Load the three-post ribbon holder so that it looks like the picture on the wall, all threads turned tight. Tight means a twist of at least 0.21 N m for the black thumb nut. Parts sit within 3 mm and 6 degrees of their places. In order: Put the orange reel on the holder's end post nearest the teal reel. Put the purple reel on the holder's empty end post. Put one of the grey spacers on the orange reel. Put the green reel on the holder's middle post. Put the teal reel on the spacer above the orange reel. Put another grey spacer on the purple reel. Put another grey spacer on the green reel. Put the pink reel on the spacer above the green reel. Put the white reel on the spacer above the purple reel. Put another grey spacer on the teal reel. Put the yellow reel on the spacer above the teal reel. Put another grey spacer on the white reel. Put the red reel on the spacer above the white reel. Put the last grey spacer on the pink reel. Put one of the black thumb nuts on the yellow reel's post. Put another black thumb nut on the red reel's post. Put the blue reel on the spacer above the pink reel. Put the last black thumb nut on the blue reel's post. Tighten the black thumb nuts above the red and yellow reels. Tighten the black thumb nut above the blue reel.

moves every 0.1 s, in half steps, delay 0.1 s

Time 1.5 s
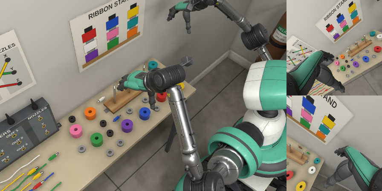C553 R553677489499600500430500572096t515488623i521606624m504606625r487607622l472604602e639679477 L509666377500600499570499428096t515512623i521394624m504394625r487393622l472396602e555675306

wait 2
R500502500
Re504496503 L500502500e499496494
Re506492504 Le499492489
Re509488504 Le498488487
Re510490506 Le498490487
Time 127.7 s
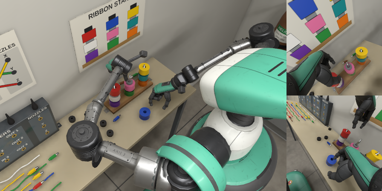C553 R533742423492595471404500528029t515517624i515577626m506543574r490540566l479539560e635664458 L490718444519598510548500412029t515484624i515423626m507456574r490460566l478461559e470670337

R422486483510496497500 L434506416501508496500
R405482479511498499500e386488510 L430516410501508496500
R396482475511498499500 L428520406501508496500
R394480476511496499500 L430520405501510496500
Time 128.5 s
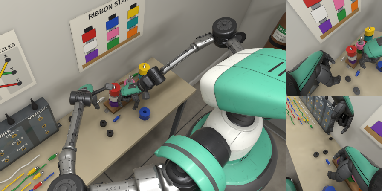C553 R495735415497599485403500522029t515517624i515577626m506543574r490540566l479539560e594661458 L463724407524597509538500407029t515484624i515423626m507456574r490460566l478461559e466671298

R409498480511496499500e412496457 L430524410501508498500
R421512481513496500500e426508458 L435530417501508496500
R437530487513498500500e439518461 L449546432501508496500
R447542490510498500500e447526461 L462556451501508498500
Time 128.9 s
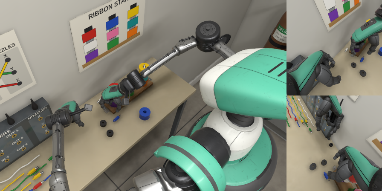C553 R478736411499600493402500520029t515517624i515577626m506543574r490540566l479539560e575660449 L449730389527596509532500405029t515484624i515423626m507456574r490460566l478461559e469670284

R462558493510498500500e459534465 L479562471500506500500
R475568496510496500500e468538470 L490554487500504500500
R488564499e479536478 L497532498
R496554499504498501500
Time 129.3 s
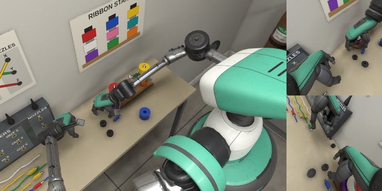C553 R470748409500600499402500517029t515517624i515577626m506543574r490540566l479539560e566666442 L445741384528596509529500404029t515484624i515423626m507456574r490460566l478461559e470672282

R500530500
R503510500
hold
hold
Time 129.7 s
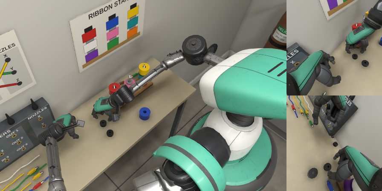C553 R470753409500600501401499517029t515517624i515577626m506543574r490540566l479539560e564670440 L445742384528596509529500404029t515484624i515423626m507456574r490460566l478461559e470673283

hold
R499518504
R497536508
R498548506501502498500
